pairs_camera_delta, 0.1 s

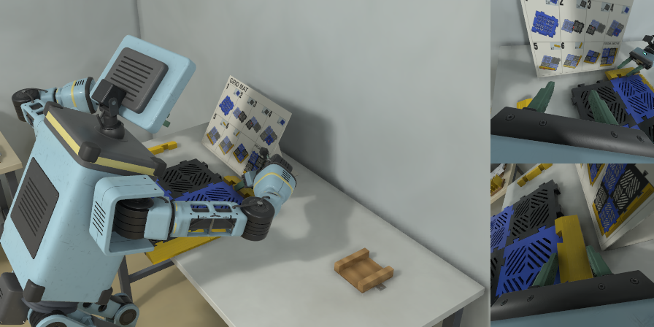R 0 81 2091, -51 32 80, 82 -9 56, 54. L -294 -165 2222, 83 42 38, 13 51 -85, 66. Base. Camera 1978, -3 -86 -51

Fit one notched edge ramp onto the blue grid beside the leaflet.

R: position x=-1 y=+2 z=+1 grip=-5 | base forward=+0 left=+0 turn_left=+0.0
